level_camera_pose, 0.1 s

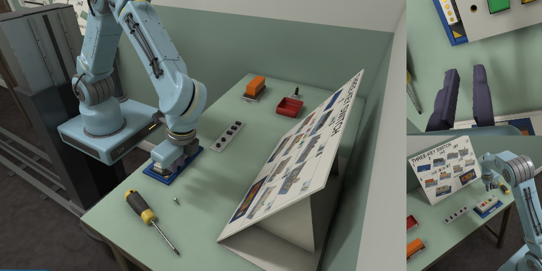R -69 443 474, -12 99 8, 59 1 81, 18. Camera 513, -1 61 80, 100 2 0
R483611368488599508559501581018

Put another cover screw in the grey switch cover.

R482612362503600496574501568018
